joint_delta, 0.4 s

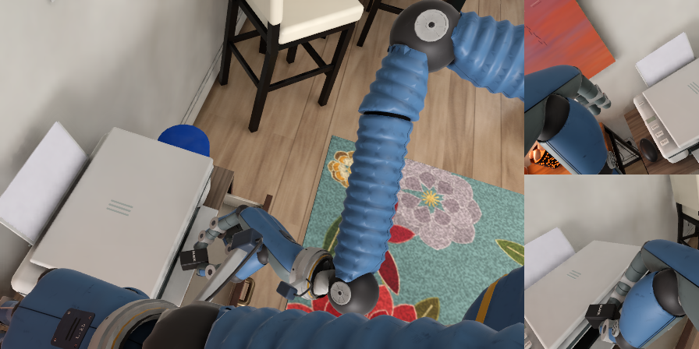R joints 87 13 56 106 28 92 14, 718 -45 884, 67 33 -67, 43 -90 -1, 8, tips 26 51 197, 29 98 199, 11 72 101, -18 69 90. L joints 145 -12 1 100 18 -8 -6, 770 168 1112, 0 0 -100, -100 0 0, 154, tips 26 17 196, 37 -167 198, 7 -168 200, -22 -169 194. Torso joints 324. Camera 612 220 1701, 6 -51 -86, -95 -29 11

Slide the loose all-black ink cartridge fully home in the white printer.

R399400555321590607557492t503525492i504476491m500500500r500499500 L499501501500500501499500 T501
